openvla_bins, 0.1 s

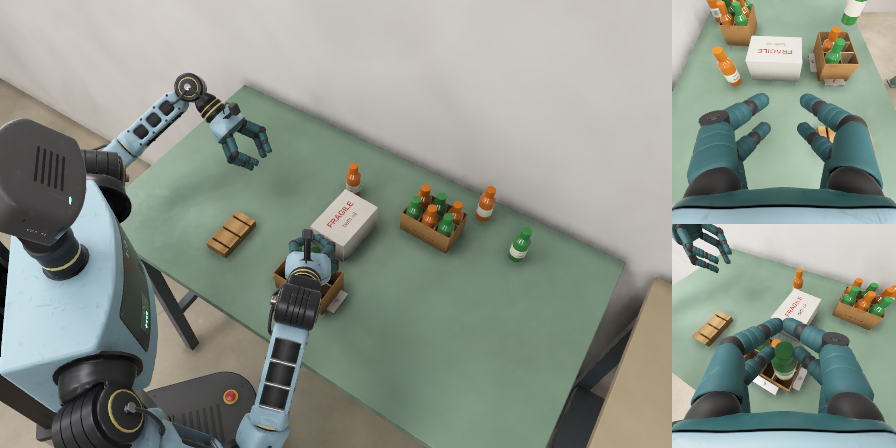R -42 46 1097, 9 -41 91, 100 7 -7, 0, tips 19 -8 130, 19 5 130, -19 18 131, -19 -17 131. L -190 -163 1322, 68 71 19, -57 67 -47, 31, tips 19 24 131, 19 -23 131, -19 -24 131, -19 24 131. Base. Camera 1141, -2 -58 -81

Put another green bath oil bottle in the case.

123 130 135 128 125 124 0 128 128 128 128 128 128 128 128 128 128 128 128 128 128 128 128 128 128 71 128 128 128 128 128 128 128 128 128 128 128 128 128 128 128
